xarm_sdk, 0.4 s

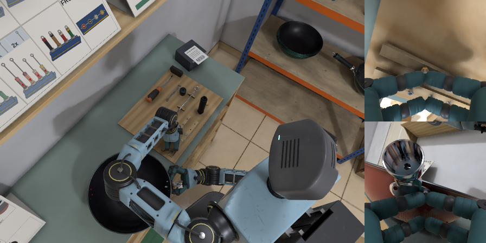R 305 169 63, 37 87 31, 83 -47 32, 0, tips 19 -7 109, 19 8 109, -19 6 110, -19 -7 113. L 435 27 18, -13 -15 -98, 74 -67 0, 0, tips 19 7 108, 19 -8 108, -19 -7 108, -19 7 108. Base. Camera 105 348 1090, 32 -34 -88, -60 -80 9
right.set_servo_cartesian([304.5, 168.7, 62.5, 45.4, -63.6, -161.7])
right.set_gripper_position(0)
right.move_thumb(18.6, -7.1, 109.1)
right.move_index(18.6, 8.0, 109.1)
right.move_middle(-18.6, 6.2, 110.5)
right.move_ring(-18.6, -6.6, 112.7)
left.set_servo_cartesian([435.1, 26.9, 18.0, 180.0, 11.5, 47.6])
left.set_gripper_position(0)
left.move_thumb(18.6, 6.8, 107.8)
left.move_index(18.6, -7.7, 107.7)
left.move_middle(-18.6, -6.6, 107.9)
left.move_ring(-18.6, 6.7, 107.8)
base.move(0.0, 0.0, 0.0)

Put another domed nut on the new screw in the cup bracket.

right.set_servo_cartesian([304.8, 168.8, 62.5, 45.6, -63.6, -161.8])
right.move_thumb(18.6, -4.7, 106.1)
right.move_index(18.6, 2.3, 105.2)
right.move_middle(-18.6, 3.9, 109.0)
right.move_ring(-18.6, -4.5, 111.4)
left.set_servo_cartesian([435.0, 26.7, 21.7, 180.0, 11.6, 47.7])
left.move_thumb(18.6, 4.1, 107.6)
left.move_index(18.6, -4.9, 105.9)
left.move_middle(-18.6, -3.9, 106.3)
left.move_ring(-18.6, 4.0, 106.2)
base.move(0.0, -0.1, 0.0)
